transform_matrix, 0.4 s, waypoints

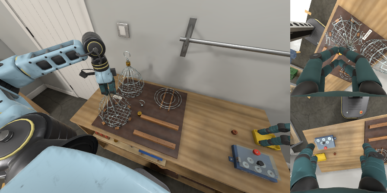R 387 -273 349, 0 0 -100, 0 100 0, 112, tips 19 -66 131, 19 66 131, -19 66 131, -19 -66 131. L 339 361 280, -3 -4 -100, 77 64 -5, 0, tips 19 6 131, 19 -7 131, -19 -5 130, -19 5 130. Base. Head 30 50. Camera 119 39 663, 56 32 -77, 50 -87 0
right matrix: -1.000 0.000 -0.002 0.387 0.000 1.000 0.000 -0.273 0.002 0.000 -1.000 0.349; gripper: 0.112; thumb: 0.019 -0.066 0.131; index: 0.019 0.066 0.131; middle: -0.019 0.066 0.131; ring: -0.019 -0.066 0.131
left matrix: -0.638 0.769 -0.032 0.339 0.770 0.637 -0.036 0.361 -0.007 -0.048 -0.999 0.280; gripper: 0.000; thumb: 0.019 0.006 0.131; index: 0.019 -0.007 0.131; middle: -0.019 -0.005 0.130; ring: -0.019 0.005 0.130
base: 0.000 0.000 0.000
head: 0.523 0.873

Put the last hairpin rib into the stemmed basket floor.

right matrix: -1.000 0.000 -0.001 0.387 0.000 1.000 0.000 -0.274 0.001 0.000 -1.000 0.349
left matrix: -0.638 0.770 -0.026 0.339 0.770 0.637 -0.021 0.361 0.001 -0.033 -0.999 0.289; thumb: 0.019 -0.005 0.126; index: 0.019 0.015 0.118; middle: -0.019 0.010 0.121; ring: -0.019 -0.012 0.121
head: 0.518 0.873
